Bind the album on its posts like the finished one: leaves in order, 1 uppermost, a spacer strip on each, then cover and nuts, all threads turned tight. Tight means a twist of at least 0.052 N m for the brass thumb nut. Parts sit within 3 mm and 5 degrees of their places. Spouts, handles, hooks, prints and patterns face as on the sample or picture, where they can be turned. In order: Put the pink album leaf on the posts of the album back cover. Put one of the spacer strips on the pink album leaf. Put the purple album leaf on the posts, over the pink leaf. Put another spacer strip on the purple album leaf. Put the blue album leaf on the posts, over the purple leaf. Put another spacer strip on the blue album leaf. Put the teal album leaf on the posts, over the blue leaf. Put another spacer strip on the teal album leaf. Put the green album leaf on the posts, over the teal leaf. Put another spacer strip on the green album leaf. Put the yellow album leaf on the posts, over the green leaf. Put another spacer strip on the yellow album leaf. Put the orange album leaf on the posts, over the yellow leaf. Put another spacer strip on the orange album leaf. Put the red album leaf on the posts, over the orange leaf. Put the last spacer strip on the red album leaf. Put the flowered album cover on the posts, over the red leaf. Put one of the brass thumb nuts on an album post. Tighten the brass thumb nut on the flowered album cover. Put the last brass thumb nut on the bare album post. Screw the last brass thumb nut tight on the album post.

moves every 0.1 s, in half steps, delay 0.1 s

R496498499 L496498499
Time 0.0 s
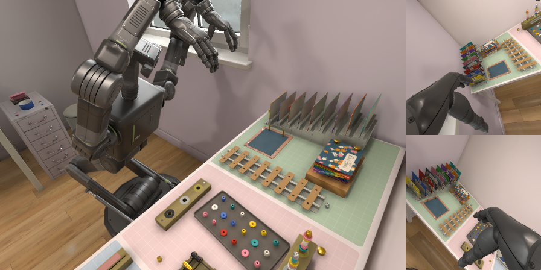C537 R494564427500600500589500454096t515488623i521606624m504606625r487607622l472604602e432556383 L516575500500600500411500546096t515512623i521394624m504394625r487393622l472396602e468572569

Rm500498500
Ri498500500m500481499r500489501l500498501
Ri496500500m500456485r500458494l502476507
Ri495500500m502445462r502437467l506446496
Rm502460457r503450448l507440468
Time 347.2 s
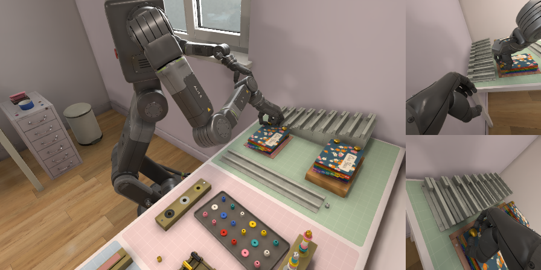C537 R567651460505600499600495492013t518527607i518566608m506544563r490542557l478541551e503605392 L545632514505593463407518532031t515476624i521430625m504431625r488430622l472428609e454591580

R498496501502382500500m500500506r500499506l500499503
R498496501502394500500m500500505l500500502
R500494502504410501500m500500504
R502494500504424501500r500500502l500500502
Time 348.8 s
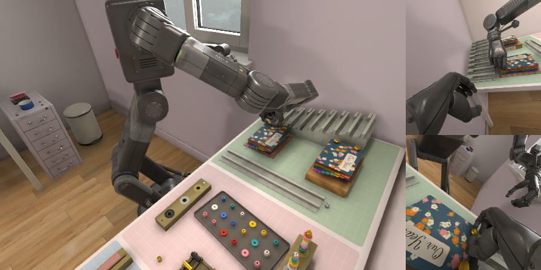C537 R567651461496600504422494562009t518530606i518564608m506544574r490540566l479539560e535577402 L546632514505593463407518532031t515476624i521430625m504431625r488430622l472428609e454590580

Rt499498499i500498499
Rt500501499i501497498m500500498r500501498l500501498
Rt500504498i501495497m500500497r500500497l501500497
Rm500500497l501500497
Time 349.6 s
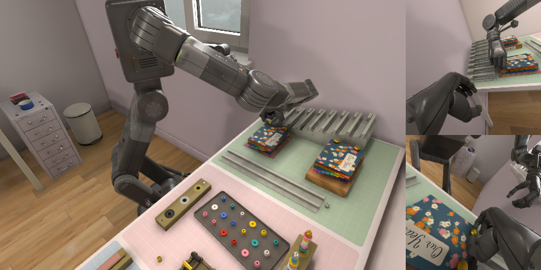C537 R567651461496600503429495571006t518531606i518561608m506544569r491540561l480539555e534578399 L546632514505593462407518532031t515476624i521430625m504431625r488430622l472428609e454590580

R500498494502614500500m500500497l500500498
R499498496502596500500
R499500496500582500500t500504498i501493497m500500497r500501498l500501498
R499500496500574498500
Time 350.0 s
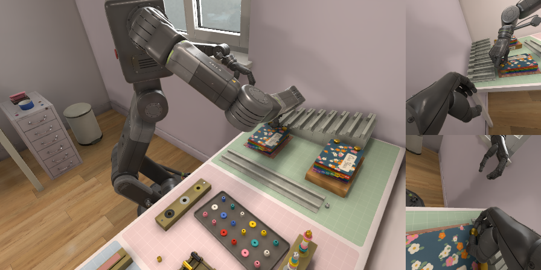C537 R567651461500600505495495600006t518532606i518562608m506544566r490540559l479539553e525578379 L545632514505593463407518532031t515476624i521430625m504431625r488430622l472428609e454591580

R497498497502570499500
R497498497502566499500m500501499r500501499l500501499
R497500497500564500500
R497500497500568500500
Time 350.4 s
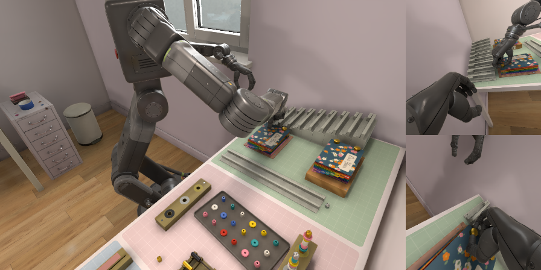C537 R567651460502600504542495591006t518532606i518562608m506544563r490541557l479541551e521578372 L546632514505593463407518532031t515476624i521430625m504431625r488430622l472428609e454591580

R496500499500582500500r500502499l500501500
R497498497500598498500
R497498497500612498500
R499498498499622498500
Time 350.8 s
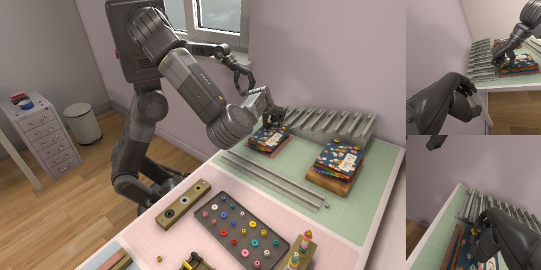C537 R567651460504600503583495555006t518532606i518562608m506545563r490542556l478542551e512590375 L546632514505593463407518532031t515476624i521430625m504431625r488430622l472428609e454591580

R499498498498626500500
R499498498498628500500e478564637
R496500499498624500500
R498500500498616500500t499504498
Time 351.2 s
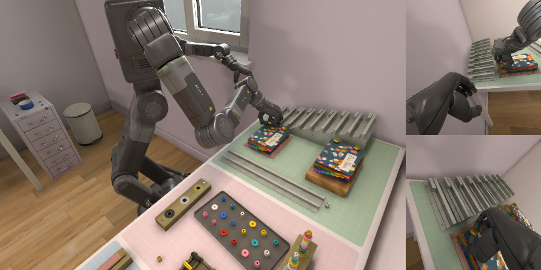C537 R567651460505600499597495475006t518532606i518561608m506545563r490543556l478542551e504606396 L545632514505593463407518532031t515476624i521430625m504431625r488430622l472428609e454591580

R496500499498582500500t500502499i501497499
R497498497498544500500t501500500i500501500e506500549
R499498498500486500500t501499500
R501498496500432502500t500498500i500502500
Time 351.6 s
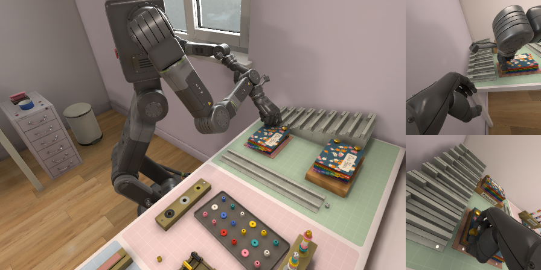C537 R567651460504600496566494425007t518531606i518562608m506545563r490543556l478542551e503609416 L546632514505593463407518532031t515476624i521430625m504431625r488430622l472428609e454591580

R501500494500394502500t500497500e502482377
R501500496500380500500t499496500i499504500
R499500498502372500500t498495500i499504500m500499505r500498504l501498502e518444358
R498498501502370500500m500498507r500499504l500499503
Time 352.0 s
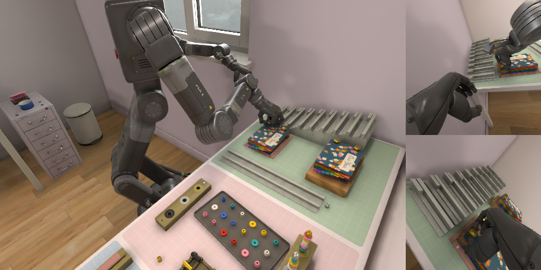C537 R567651460505600498597495475012t519528607i518565608m506545563r490543556l478542551e504606396 L545632514505593463407518532031t515476624i521430625m504431625r488430622l472428609e454591580

R500496502502376500500t499499500i500501499m500498508r500498507l500498505
R497496503502384500500t500501500m500500506l500499503
R500496502504396501500m500501504r499500504
R500496500504414501500r500500502l500500502
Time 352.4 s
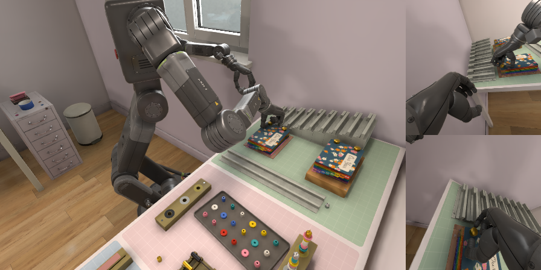C537 R567651460504600501583496556015t517525606i517568608m506543572r491540563l478540556e511591375 L546632514505593463407518532031t515476624i521430625m504431625r488430622l472428609e454591580

R502494500504428501500r500500502
R500496502502436500500m500500501r500500502
R502496500502436500500l501500502
R500496500502434500500
